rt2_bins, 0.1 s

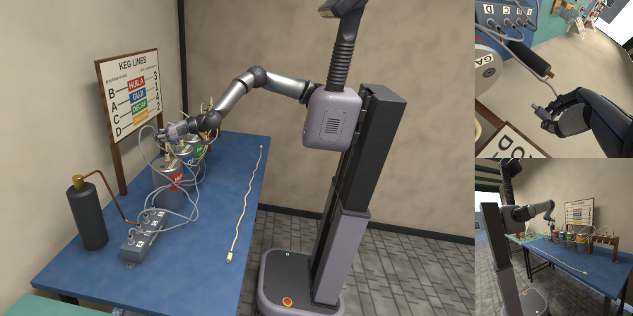R 647 167 331, 94 -20 -28, 21 98 0, 9, tips 11 27 105, 20 49 106, 5 48 106, -9 36 46. Base. Camera 241 961 726, 13 -87 -48, -98 -17 5

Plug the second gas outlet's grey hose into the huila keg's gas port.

0 128 127 118 130 120 128 255 128 128 128 128 128 128 128 128 128 128 128 128 128 128 128
